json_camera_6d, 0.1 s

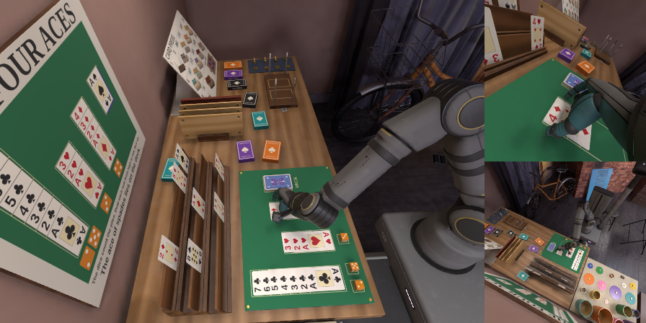R 102 141 763, -27 63 73, -5 -77 64, 42, tips 12 2 105, 13 77 106, 5 36 60. Base. Camera 1524, -4 -64 -77
{"arm": {"position": [0.102, 0.141, 0.763], "rotation": [-0.962, -0.136, -0.237, -0.049, -0.768, 0.638], "gripper": 0.042, "thumb": [0.012, 0.002, 0.105], "index": [0.013, 0.077, 0.106], "middle": [0.005, 0.036, 0.060]}, "base": [0.000, 0.000, 0.000]}

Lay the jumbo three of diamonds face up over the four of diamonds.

{"arm": {"position": [0.102, 0.141, 0.763], "rotation": [-0.962, -0.136, -0.237, -0.049, -0.768, 0.638], "gripper": 0.044, "thumb": [0.012, 0.001, 0.105], "index": [0.013, 0.078, 0.106], "middle": [0.005, 0.036, 0.062]}, "base": [0.000, 0.000, 0.000]}
